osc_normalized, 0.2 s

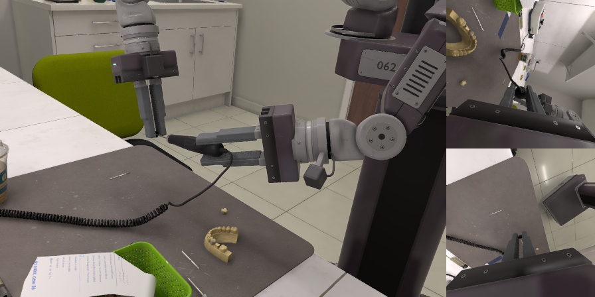R 399 -484 108, 12 27 -95, -88 48 2, 11. L 458 -342 129, 21 -95 -24, 9 -23 97, 26. Camera 966 -87 393, -83 -37 -42, -44 90 7

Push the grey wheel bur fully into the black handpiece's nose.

[-0.001, 0.008, -0.002, 0.000, 0.000, 0.000, 1.00, 0.000, 0.000, 0.000, 0.000, 0.000, 0.000, 1.00]
